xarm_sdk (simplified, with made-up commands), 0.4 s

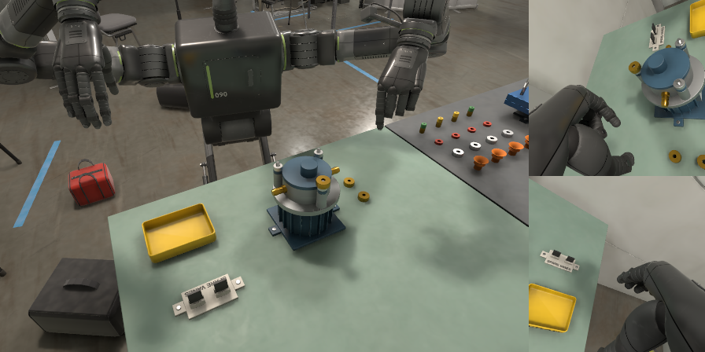R 435 -249 1130, 0 0 -100, 100 0 0, 96, tips 15 -12 123, 21 106 124, 4 106 125, -13 107 122, -28 104 102. L 473 280 1042, 0 0 -100, -77 64 0, 22, tips 15 -21 124, 15 -73 126, 6 -43 74, -10 -40 66, -22 -39 60. Base. Camera 1037 -51 1417, -76 10 -65, 17 98 -5
right.set_servo_cartesian([435.1, -248.7, 1129.5, -179.9, 0.1, 90.0])
right.set_gripper_position(850)
right.move_thumb(15.0, -12.0, 123.1)
right.move_index(21.1, 105.6, 124.2)
right.move_middle(4.0, 106.3, 125.3)
right.move_ring(-12.5, 106.7, 121.6)
right.move_little(-28.1, 104.4, 102.2)
left.set_servo_cartesian([472.9, 279.7, 1042.5, 179.9, -0.3, -129.8])
left.set_gripper_position(198)
left.move_thumb(14.6, -20.6, 124.2)
left.move_index(15.1, -72.9, 125.6)
left.move_middle(6.2, -43.1, 74.1)
left.move_ring(-9.8, -40.1, 65.9)
left.move_little(-21.6, -38.7, 59.8)
base.move(0.0, 0.0, 0.0)

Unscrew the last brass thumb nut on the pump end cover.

right.set_servo_cartesian([434.8, -248.5, 1129.6, -179.9, 0.0, 90.0])
right.move_thumb(14.9, -12.0, 123.1)
left.set_servo_cartesian([481.7, 264.2, 1039.8, 180.1, 0.2, -136.9])
left.set_gripper_position(200)
left.move_thumb(14.7, -20.5, 124.2)
left.move_index(15.0, -71.8, 125.5)
left.move_middle(6.2, -43.2, 74.3)
left.move_ring(-9.9, -40.0, 66.1)
left.move_little(-21.4, -38.7, 59.9)
base.move(0.1, 0.0, 0.0)
